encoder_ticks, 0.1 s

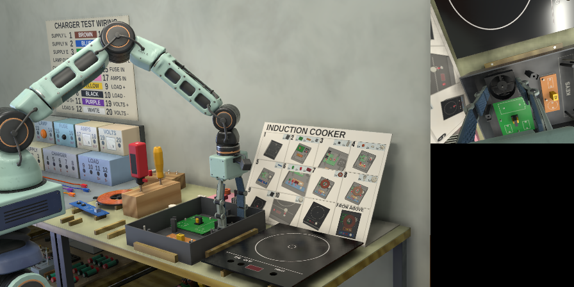R joints 17 53 -30 88 33 48 30, 474 -336 51, 0 1 -100, -100 -1 0, 69. Torso joints 379. Base. Camera -722 -1424 613, 71 67 -21, 68 -73 -7
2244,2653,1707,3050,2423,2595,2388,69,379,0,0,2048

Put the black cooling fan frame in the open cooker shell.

2244,2662,1710,3049,2424,2587,2390,64,379,0,0,2048
